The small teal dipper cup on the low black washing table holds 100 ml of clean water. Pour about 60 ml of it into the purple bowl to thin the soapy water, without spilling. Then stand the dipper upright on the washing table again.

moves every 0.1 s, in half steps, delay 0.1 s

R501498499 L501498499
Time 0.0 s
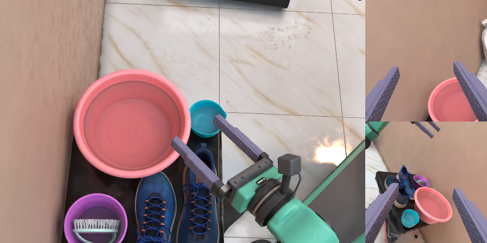C567 R581702411434518427427460555080e675733427 L510695330436518574575533557080e570751272

L497504505
L489512515499498499500
L478526530499496496500
L469540546497496494500
L463552557496494493500
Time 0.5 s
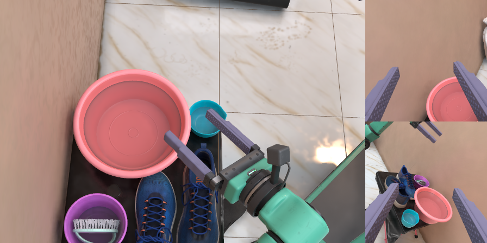C567 R581702411434518427427460555080e675733427 L506699335435520573575531558080e570751272

L464562565496492490500
L472570568496490490500
L483574568495490488500
L499578565495490486500
L515580562495490486500e507518523
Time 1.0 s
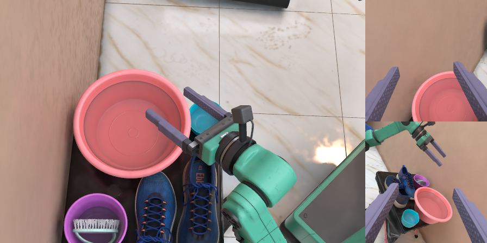C567 R581702411434518427427460555080e675733427 L498718354432530566573526563080e570752274

L534580556495490486500
L550578547495488486488
L563574538494488487500
L573568528494490487485
L575560521495492486500
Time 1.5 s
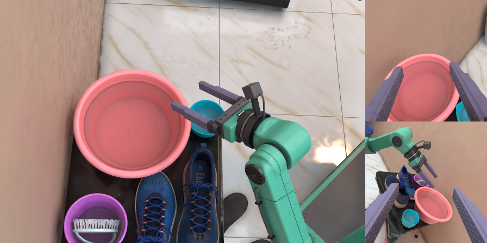C567 R581702411434518427427460555080e675733427 L511740367430542557569521570058e575758279

L571552517495492486500e517512507
L567546518495492488489e462470475
L564544518496494490500e405414454
L561548515496496490500e385388471
L555552513496494490488e396392504
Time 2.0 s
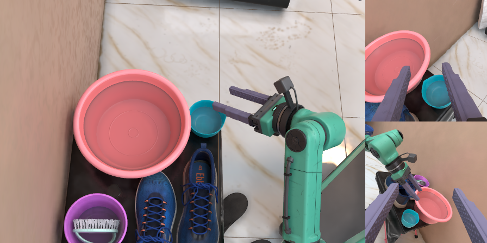C567 R581702411434518427427460555080e675733427 L528753372430551551566516574046e569752275

L539550511496494490500e419408529
L528548510495496491500e440424540
L525552513496496493500e452438548
L515560516498496491500e461446556
L503568519496496493500e468454558
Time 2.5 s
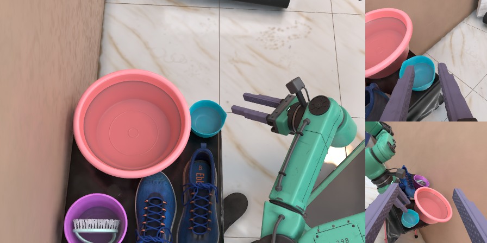C567 R581702411434518427427460555080e675733427 L539769377431557545562514577034e549729283

L492558515e480466547
L488538511e487472530
L493520504e494484514
hold
hold
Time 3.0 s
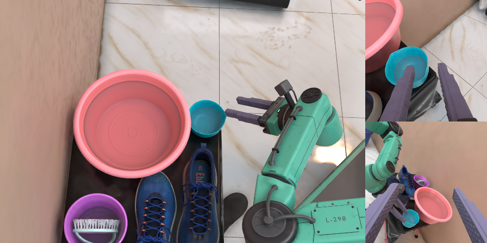C567 R581702411434518427427460556080e675733427 L537780380432559543561514578034e544721294

hold
hold
hold
L501496499
hold
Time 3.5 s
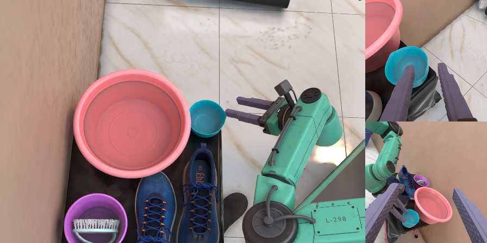C567 R581702411434518427427460556080e675733427 L537780380432560543562514578034e544721294

hold
hold
L493508504e498496507
L484520509e496492514
L472532514e495488521
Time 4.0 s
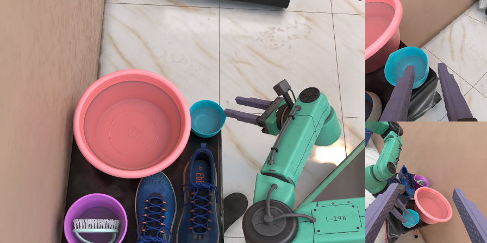C567 R581702411434518427427460555080e675733427 L536781380432560543562514578034e544720294

L465540518e494482532
L466538519e495486531
L472530517e499496525
L478524514e499498520
L482518510e499496517
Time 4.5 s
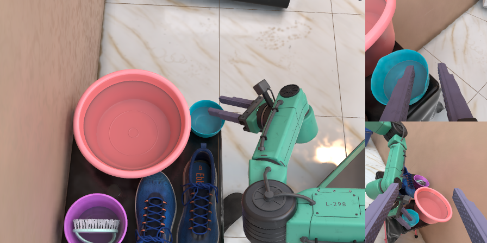C567 R581702411434518427427460556080e675733427 L528790385432560543562514578034e543718302

L491508505
hold
hold
L501498499500500500466
hold
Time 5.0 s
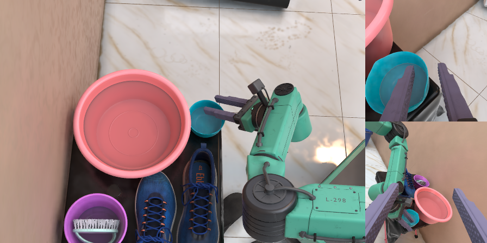C567 R581702411434518427427460555080e675733427 L526793387432560543562514578034e543717304

hold
hold
hold
hold
hold
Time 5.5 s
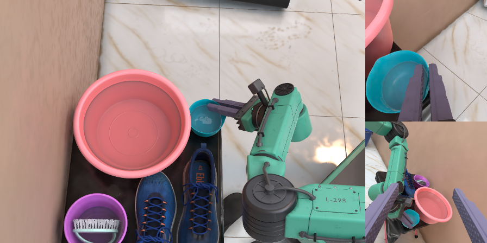C567 R581702411434518427427460555080e675733427 L526793387432560543562514578007e543717304

hold
hold
hold
hold
hold
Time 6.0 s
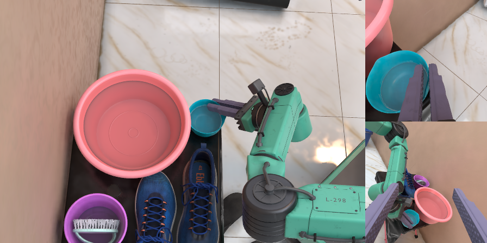C567 R581702411434518427427460555080e675733427 L526793387432560543562514578007e543717304

hold
hold
hold
L504488499
L508474500
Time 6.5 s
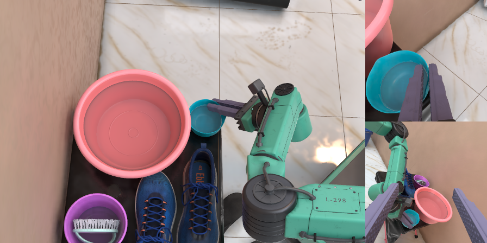C567 R581702411434518427427460556080e675733427 L526793386432560543562514578007e543717304

L514452504
L517434504500500500500
L513418502
L503406500500496500500
L489402491500486500500e498460491
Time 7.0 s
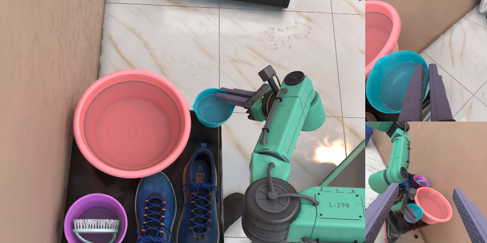C567 R581702411434518427427460555080e675733427 L529776387433560543562513578007e542712301

L473408481500478500500e499464493
L450434462501474501500e501476477
L430464442500470503500
L419484433499468501500
L416496430500466500500
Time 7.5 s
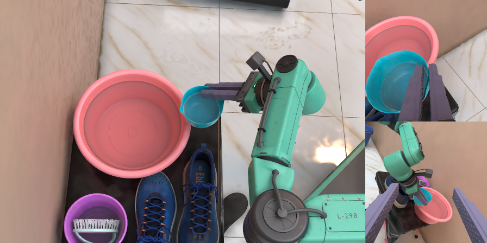C567 R581702411434518427427460555080e675733427 L517759377425560527542513590007e542705295

L417500432501466501500
L420500432499466501500
L422500430499466501500
L422500430500466500500e502498493
L422500430500466500500e502496496
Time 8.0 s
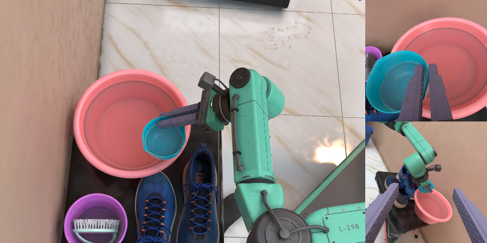C567 R581702411434518427427460556080e675733427 L494760358420560501511513598007e543706288

L423500432501468501500
L429506432503470500500
L433512434506472497500
L438514440510476494500
L442516444516480491500
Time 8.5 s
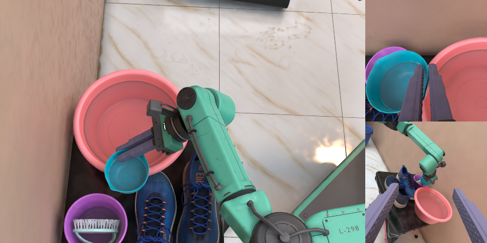C567 R581702411434518427427460556080e675733427 L473762340425563480482510598007e543706286

L450518450517484492500
L457518458516488494500
L469516469512492495500
L481510479507498496500
L492504488
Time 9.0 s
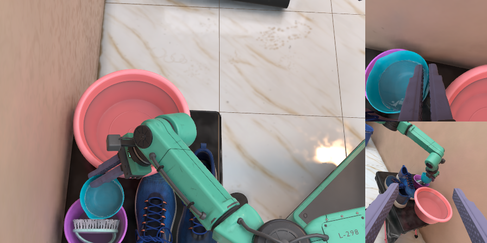C567 R581702411434518427427460556080e675733427 L461768328432571480471498596007e544708284

L499500496500500500500
hold
hold
hold
hold
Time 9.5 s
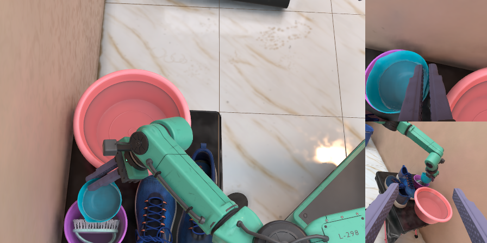C567 R581702411434518427427460555080e675733427 L460769327432571481471498596007e544708284

L501494501
hold
L503496500
hold
hold
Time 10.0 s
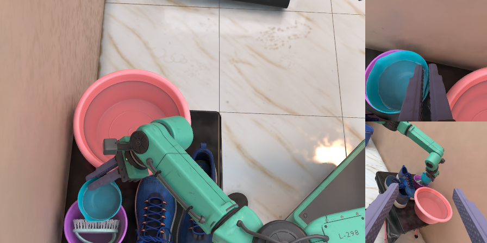C567 R581702411434518427427460555080e675733427 L460768328432571481471498596007e544708284

hold
hold
hold
hold
hold
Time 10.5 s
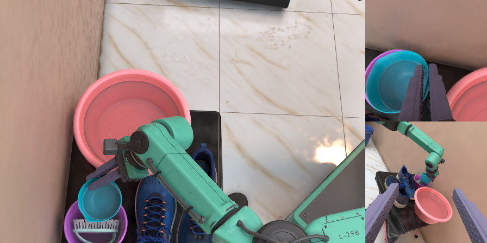C567 R581702411434518427427460555080e675733427 L460768328432571481471498596007e544708284

L503498500507500496500
L504500499516500491500
L503502497525500489500
L500504497526500487500
L500506497526500487500
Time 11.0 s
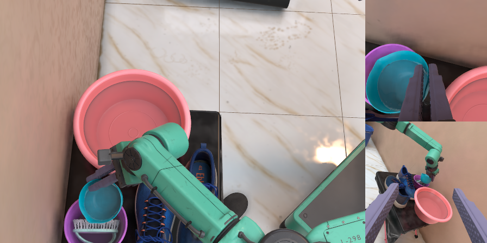C567 R581702411434518427427460555080e675733427 L460769327438578491470487594007e545708281

L500504497525500489500
L499500496522500488500
L499496496519500491500
L502494496517502492500
L502496496516500491500
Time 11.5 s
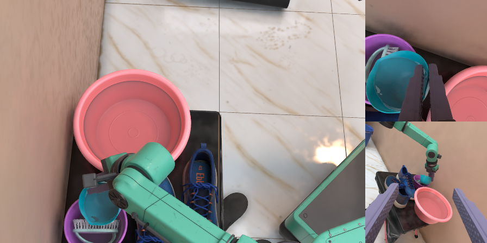C567 R581702411434518427427460555080e675733427 L460770327446584507468472590007e547709276

L499496496516500491500
L499494496516500494500
L500494494516500494500
L500494494515500492500
L497496494515500492500
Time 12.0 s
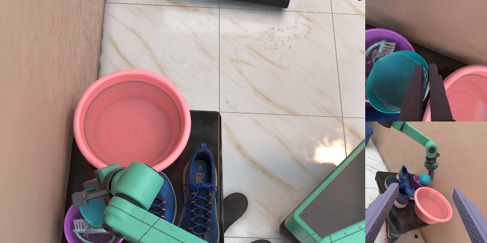C567 R581702411434518427427460555080e675733427 L459770325453586522465459584007e548710274

L499496496515500492500
L499496496510500496500
L500496497507500499500
hold
hold
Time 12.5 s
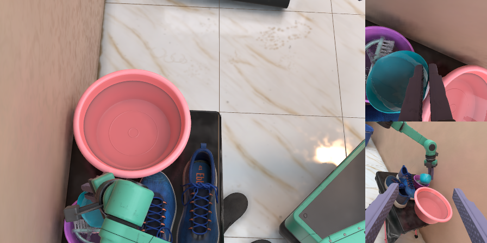C567 R581702411434518427427460555080e675733427 L458769324457585531463453580007e548711273

hold
hold
hold
hold
hold
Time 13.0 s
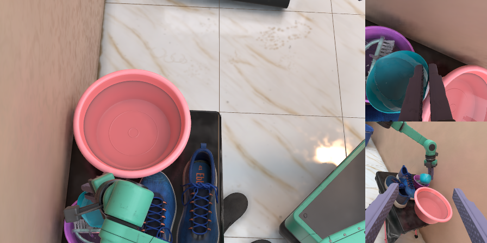C567 R581702411434518427427460555080e675733427 L458769324457585531463453580007e548711273

hold
L504498502491500502500
L505498506484500506500
L505498509478500512500
L508500509471500515500
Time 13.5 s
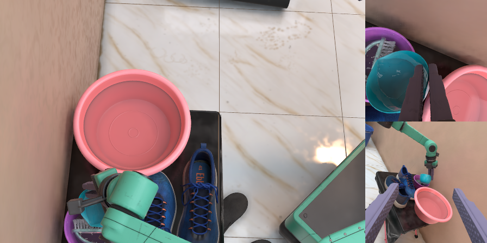C567 R581702411434518427427460555080e675733427 L459770325454586524464458583007e548710274

L507502507466500517500
L504500507466500517500
L505496506466500517500e487490525
L504490504466500517500
L503486503468500515500
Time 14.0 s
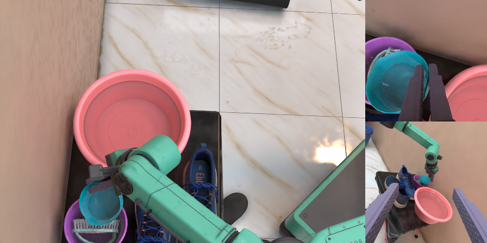C567 R581702411434518427427460555080e675733427 L460770327441581498470480593007e546709278

L503486503468498515500
L503488500475498511500
L503492500485500508500
L501494501493500504500
hold
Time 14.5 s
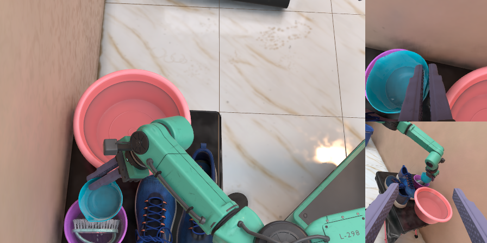C567 R581702411434518427427460555080e675733427 L460768328433572481471497596007e544708283

L501498499
hold
hold
hold
L511490509497502503500
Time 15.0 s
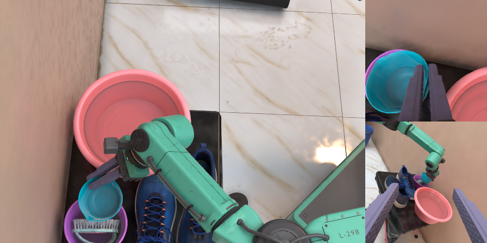C567 R581702411434518427427460555080e675733427 L460768328433571480470499595007e544708284

L524482521494504505500
L539476535488508508500
L551472548482514510500
L561474556480518510500
L565478560482522510500
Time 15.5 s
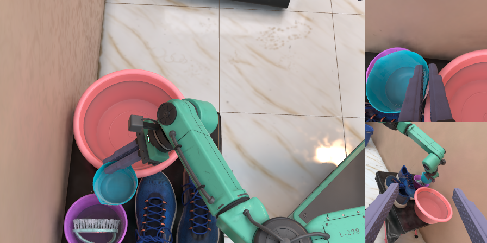C567 R581702411434518427427460555080e675733427 L470763337426564479479507597007e544707285

L571482565490526506500e496490514
L578486570494530503500
L582490571497534500500
L585496571500534500500
L585498571501536499500
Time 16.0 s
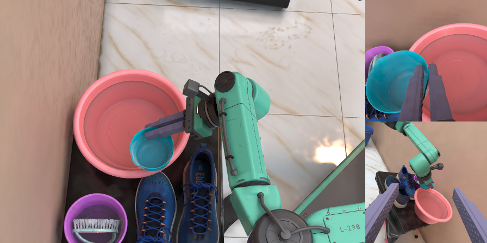C567 R581702411434518427427460555080e675733427 L491759355420559497506514599007e543705287

L587496573500536500500
L587496573500538500500e496492525
L588498572500538500500
L588500572499536499500
L585508569499534499500
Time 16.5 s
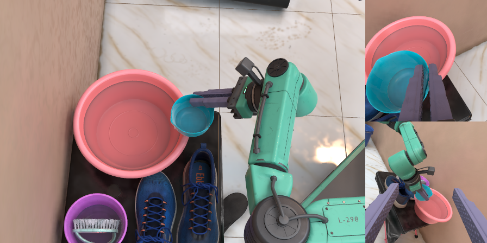C567 R581702411434518427427460555080e675733427 L515759375423559524540514591007e542704292

L572536556501532499500
L556566541501528499500
L530590522500520500500e500528524
L508600506500512500500
L492594497
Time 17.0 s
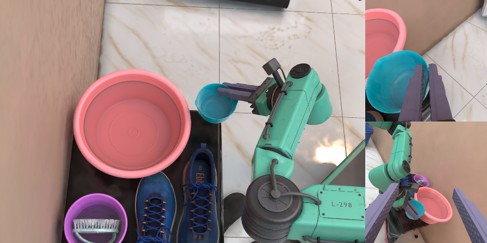C567 R581702411434518427427460556080e675733427 L530775387432559542561514578007e542709302

L483582493501502499500
L483560493
L486536494e502510509
L492516497e501500510
L496504498e501500507
